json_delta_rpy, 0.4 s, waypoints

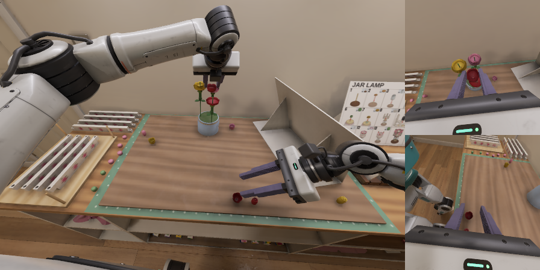R 363 -89 118, 0 71 -70, 100 0 1, 47. L 674 52 296, 69 10 -71, 14 -99 0, 36. Base. Camera 151 12 519, 71 11 -69, 15 -99 0

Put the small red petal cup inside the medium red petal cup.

{"right": {"position": {"x": -5.0, "y": -3.5, "z": -45.2}, "rotation": {"roll": -0.7, "pitch": 0.4, "yaw": 2.8}}, "left": {"position": {"x": 4.9, "y": -6.5, "z": -17.7}, "rotation": {"roll": -0.4, "pitch": -0.6, "yaw": 0.0}, "grip": 0.24}, "base": {"forward": -0.1, "left": 0.0, "turn_left": 0.0}}
